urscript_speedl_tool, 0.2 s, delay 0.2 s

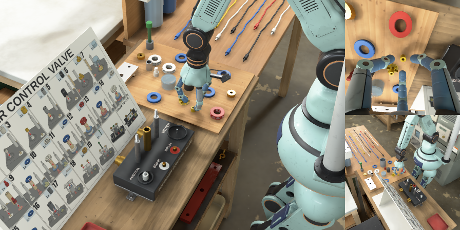R 77 1015 1081, -1 100 -1, -73 -1 -68, 39, tips 0 -28 146, 24 14 147, -23 13 146. Base. Camera 1067, 1 71 71, 100 -1 0

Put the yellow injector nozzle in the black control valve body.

speedl(in_tool([-0.001, 0.009, 0.054, 0.03, 0.00, 0.00]), a=5)
rq_move(203)
set_thumb([0.000, 0.010, 0.000])
set_index([-0.013, -0.008, 0.000])
set_middle([0.011, -0.005, 0.000])
set_base([0.000, 0.000, 0.00])
